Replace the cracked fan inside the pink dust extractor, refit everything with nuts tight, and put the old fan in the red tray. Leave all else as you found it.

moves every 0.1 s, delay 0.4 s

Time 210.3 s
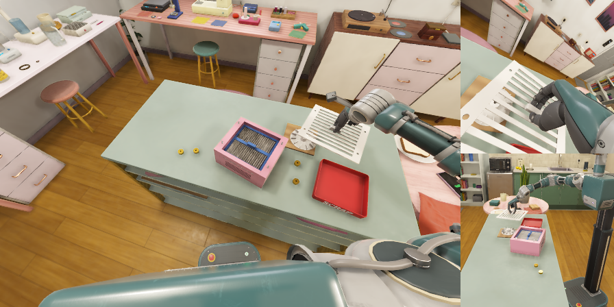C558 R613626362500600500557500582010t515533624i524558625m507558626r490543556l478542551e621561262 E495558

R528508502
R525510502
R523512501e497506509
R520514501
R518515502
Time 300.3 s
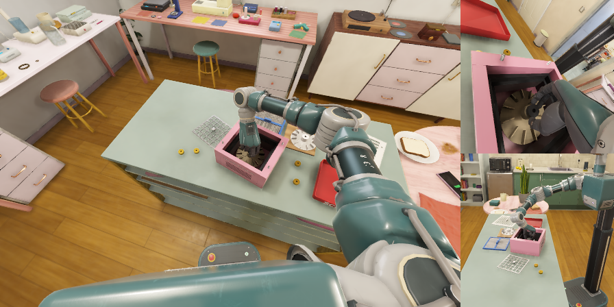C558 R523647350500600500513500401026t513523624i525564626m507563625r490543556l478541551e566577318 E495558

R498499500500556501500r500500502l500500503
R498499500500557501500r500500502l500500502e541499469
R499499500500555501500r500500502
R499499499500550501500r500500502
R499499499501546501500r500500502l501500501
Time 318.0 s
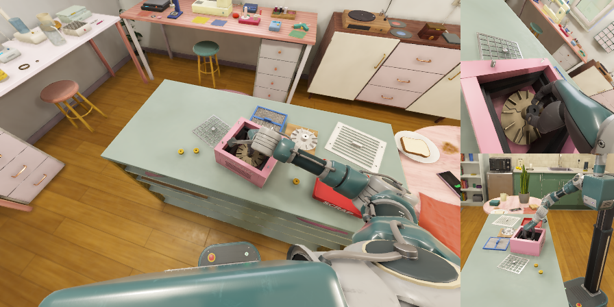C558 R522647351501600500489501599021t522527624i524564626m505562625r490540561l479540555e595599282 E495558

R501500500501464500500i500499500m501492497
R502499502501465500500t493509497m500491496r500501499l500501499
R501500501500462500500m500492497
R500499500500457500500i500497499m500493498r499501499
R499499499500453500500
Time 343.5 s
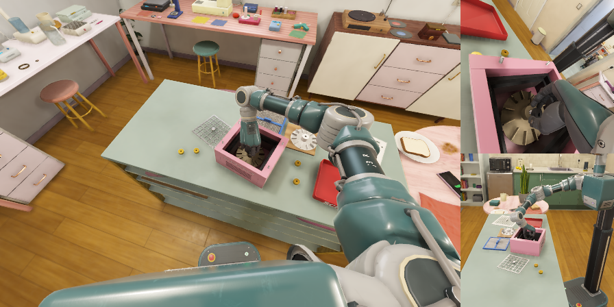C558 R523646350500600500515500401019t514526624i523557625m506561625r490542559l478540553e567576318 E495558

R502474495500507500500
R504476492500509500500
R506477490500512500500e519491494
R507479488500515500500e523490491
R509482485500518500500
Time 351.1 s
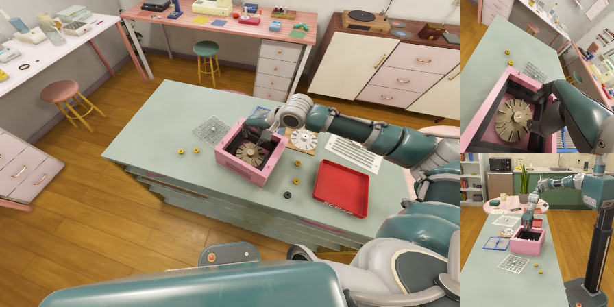C558 R522628351500600499428501569043t515518624i524575626m506576625r490540566l479539559e607570289 E495558

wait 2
R500504499
R500510499
R499520499e498504501
R499528499
R499534499500501500500
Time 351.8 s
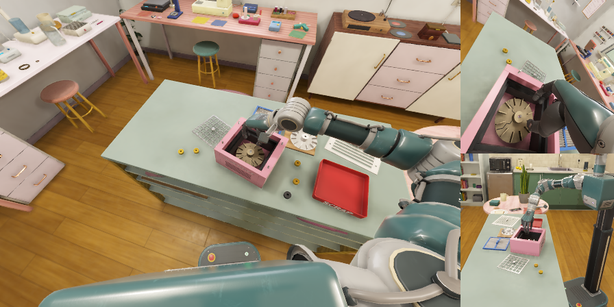C558 R522630351500600500429500570043t515518624i524575626m506576625r490540566l479539559e607571289 E495558

R499535498t500503500i500496500m500498500
R499530498t500505500i500494500m500495500
R499522499t500505500i500494500
R499514499t500504500i500494500m500496500
R500509499t500504500i500494500m500496500
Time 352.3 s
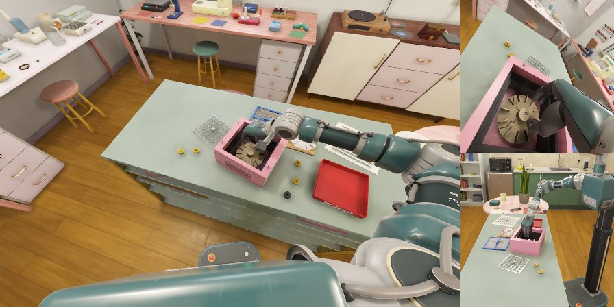C558 R522641351500600500429500571043t515518624i524575626m506576625r490540566l479539559e605574289 E495558

R499505499t500504500i500494500m500496500
R499503499t500504500i500494500m500496500
Rt500499500i499499499m500496500
Ri499500499m500496500
Rt500503499i499496499m500500499
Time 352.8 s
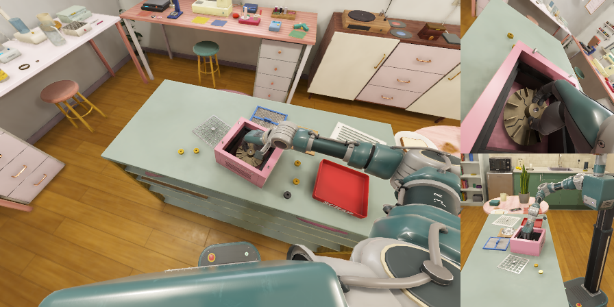C558 R522653351500600500429500571028t515524624i524566626m506569625r490540566l479539559e603580289 E495558

Rt501509498i500494499m500500499r500501498l500500499
Rt501512498i499493499m500498499r500500497l500500497
Ri499494499r500500497l501500497
Rt500510498r500500497
Ri499493498m500497499r500500497l501501498
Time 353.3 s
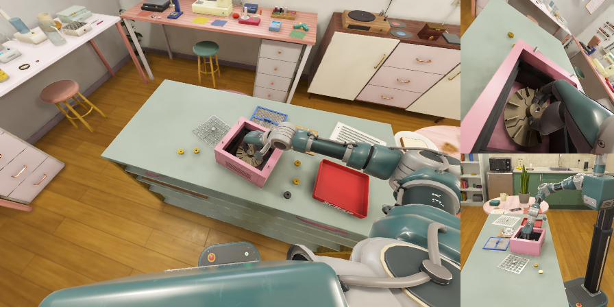C558 R522653351500600500429500571025t515524624i524563626m506566625r490540566l479539559e603580289 E495558

Rr500500497l500500498
Rr500500497l500500498
R499499499t501510498r500500497l500500498
R499495499t501511498r500501497l500501498
R499490499m500496499l500501498
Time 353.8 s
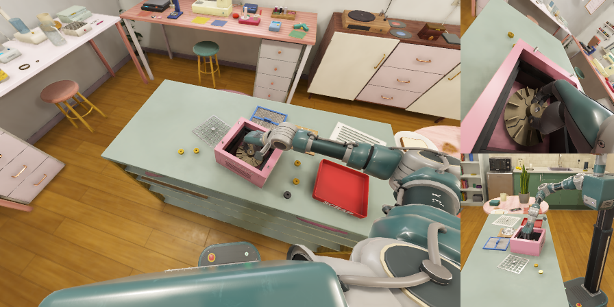C558 R522653351500600500430500571024t515526624i524563626m506566625r490540562l479540556e603580289 E495558

R499485499
R499482499r500501499l500501499
R499481499t501513497i499492498
R499480499r499501499
R499475499r499501499
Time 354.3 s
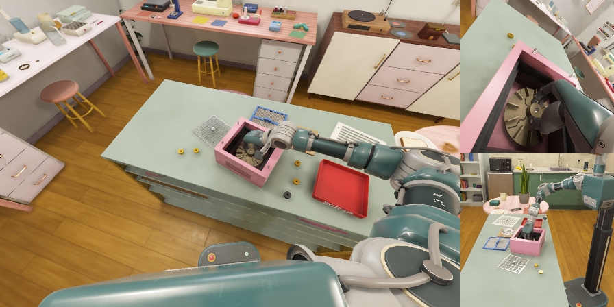C558 R522652351500600500430500571024t515526625i524563626m507566625r490540558l479540552e604579289 E495558

R500469499i498493498m499495498
R500467499e505483501
R501468498
R504472497
R507477495
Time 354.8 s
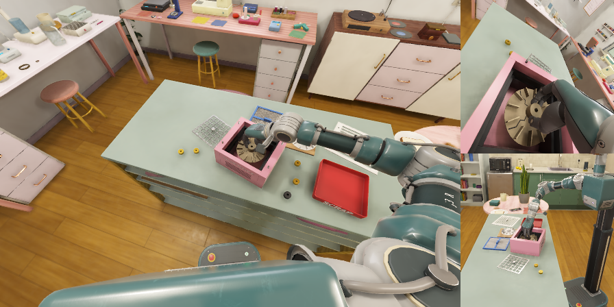C558 R522639351500600500430500571023t514526625i525563626m507566625r490542556l478541551e606574288 E495558

R511481494
R514484492
R518487491
R521490490
R525493489
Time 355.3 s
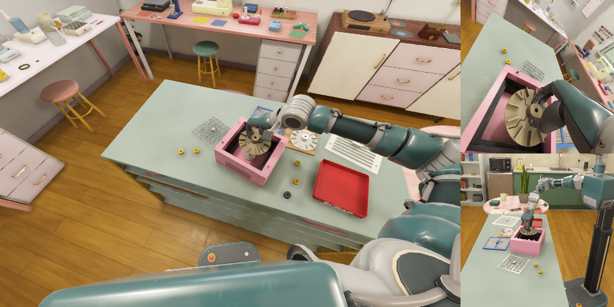C558 R525625350500600500430500571023t514526625i524563626m506565625r490542556l478541551e610566286 E495558

R527496487
R531499485
R536502483
R543504480
R548506478500500499500
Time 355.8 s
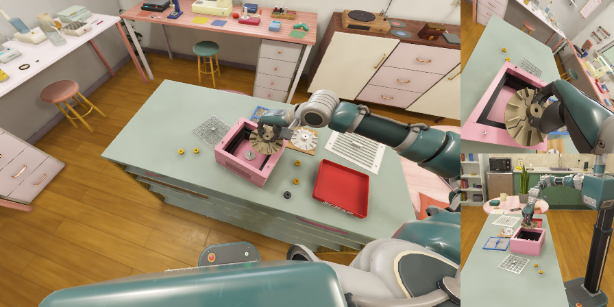C558 R535620346500600500430500571023t514526625i524563626m506565625r490542556l478541551e615562277 E495558

R552508476
R555509476t503513497m500496499r500501499
R556509476
R555508476e500483466
R551508477e499488470
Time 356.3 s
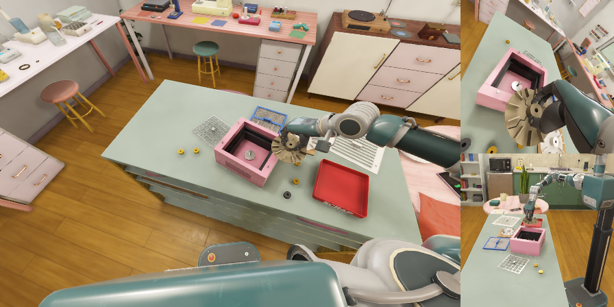C558 R559621336500600500430500571023t514526625i524563626m506565625r490542556l478541551e623551253 E495558

R547508479e498493477
R540508482
R533509484499499499500
R528510487
R526512489
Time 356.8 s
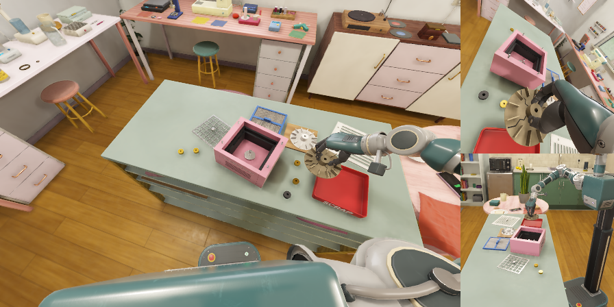C558 R588626323500600500430499571023t515526625i524563626m506565625r490543556l478541551e623543235 E495558

R523514489
R520516490
R517519492
R514521494
R510522495t501513497
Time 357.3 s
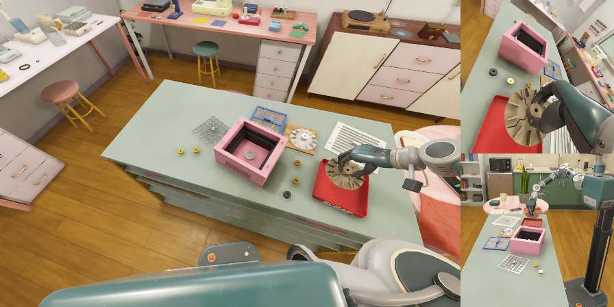C558 R605632316500600500429500571023t515526625i524563626m506565625r490543556l478541551e623542231 E495558

R506521496
R502517498
R500512499
R499507499
R498503499
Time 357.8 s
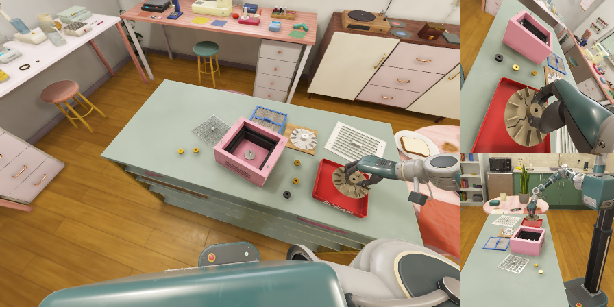C558 R613643312500600500429500571023t515526625i524563626m506565625r490543556l478541551e623545234 E495558

hold
hold
hold
R497503501
R496509503
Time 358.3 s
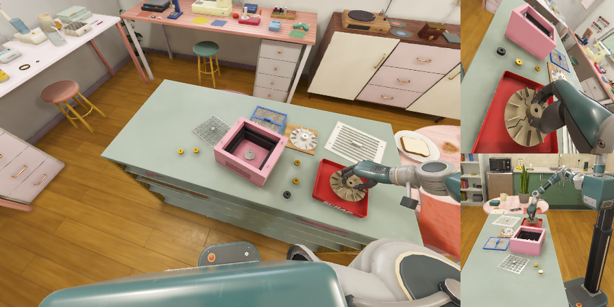C558 R614648312500600500429500571023t515526625i524563626m506565625r490543556l478541551e624546237 E495558

R496515503
R497518502
R498515500
R498510500
R499505499
R499503499t501509498i499494499m500497499
